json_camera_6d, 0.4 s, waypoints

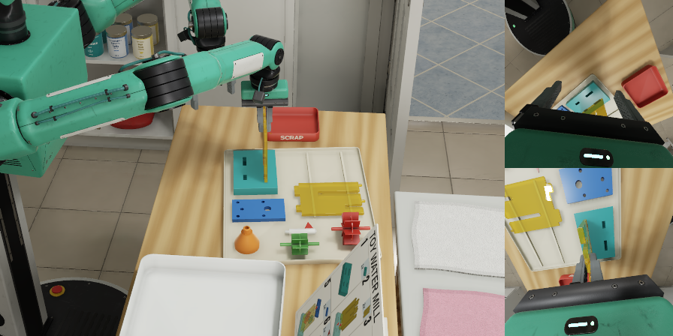R 30 -103 2075, 2 79 61, -100 3 -1, 7. L -100 -182 2132, 1 79 61, 78 -39 49, 104. Base. Camera 2187, -1 -79 -61
{"right": {"position": [0.030, -0.103, 2.075], "rotation": [0.029, 0.612, -0.790, -0.999, 0.030, -0.014], "gripper": 0.007}, "left": {"position": [-0.100, -0.182, 2.132], "rotation": [-0.625, -0.473, 0.621, 0.781, -0.389, 0.489], "gripper": 0.104}, "base": [0.000, 0.000, 0.000]}

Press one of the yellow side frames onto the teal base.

{"right": {"position": [0.031, -0.092, 2.083], "rotation": [0.029, 0.614, -0.789, -0.999, 0.030, -0.014], "gripper": 0.000}, "left": {"position": [-0.100, -0.182, 2.132], "rotation": [-0.628, -0.468, 0.621, 0.778, -0.388, 0.494], "gripper": 0.104}, "base": [0.001, -0.001, 0.000]}
